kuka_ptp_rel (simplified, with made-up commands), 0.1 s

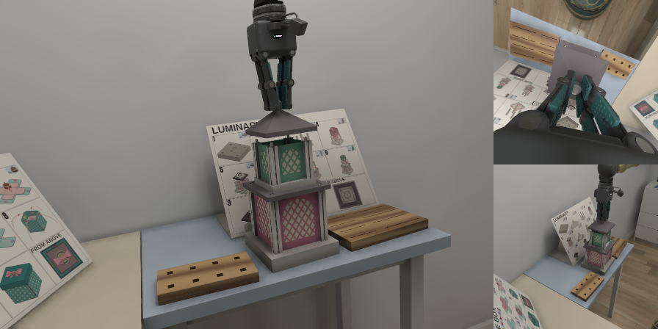R joints 137 19 65 97 133 81 66, 650 64 317, 0 -1 -100, 1 100 -1, 14. Torso joints 497. Camera 30 365 335, 92 -33 -20, -36 -93 -10

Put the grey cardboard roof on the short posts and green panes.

PTP_REL {A1 -0.17, A2 0.03, A3 -0.14, A4 0.17, A5 -0.17, A6 -0.27, A7 0.04}
GRIP(8.0)
